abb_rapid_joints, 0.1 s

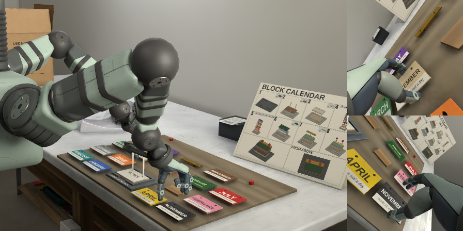R joints 144 51 19 140 38 32 -23, 411 -259 68, 1 0 -100, 100 -1 1, 66, tips 12 0 104, 20 79 105, 5 78 105, -8 34 55. L joints 114 16 36 91 32 14 -16, 601 137 25, 1 0 -100, -100 1 -1, 55, tips 13 -6 104, 20 -74 105, 5 -73 105, -8 -34 53. Torso joints 657. Base. Camera -303 -1130 566, 61 75 -25, 78 -62 4
T_ROB_R: MoveAbsJ [144.1,51.1,19.0,140.2,38.1,32.0,-23.1], vmax, fine, tool0;
T_ROB_R: g_MoveTo 65.9;
T_ROB_R: Set_thumb [12.4,0.1,104.4];
T_ROB_R: Set_index [20.4,78.7,105.4];
T_ROB_R: Set_middle [5.2,78.4,105.1];
T_ROB_R: Set_ring [-8.3,33.8,55.4];
T_ROB_L: MoveAbsJ [114.4,15.7,36.1,91.5,32.3,14.2,-15.9], vmax, fine, tool0;
T_ROB_L: g_MoveTo 54.6;
T_ROB_L: Set_thumb [13.2,-6.2,104.4];
T_ROB_L: Set_index [19.6,-73.5,105.5];
T_ROB_L: Set_middle [5.3,-73.1,105.1];
T_ROB_L: Set_ring [-8.3,-33.9,52.9];
Set_torso [656.5];
Set_base [0.0,0.0,0.0];

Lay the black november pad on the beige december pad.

T_ROB_R: g_MoveTo 66.0;
T_ROB_R: Set_thumb [12.5,0.0,104.4];
T_ROB_R: Set_index [20.4,78.6,105.4];
T_ROB_R: Set_middle [5.1,78.3,105.1];
T_ROB_R: Set_ring [-8.3,33.4,54.9];
T_ROB_L: g_MoveTo 39.8;
T_ROB_L: Set_thumb [13.2,-13.2,104.3];
T_ROB_L: Set_index [19.4,-70.9,105.5];
T_ROB_L: Set_middle [5.3,-69.5,104.6];
T_ROB_L: Set_ring [-8.3,-33.9,50.6];
Set_base [0.0,0.1,0.0];
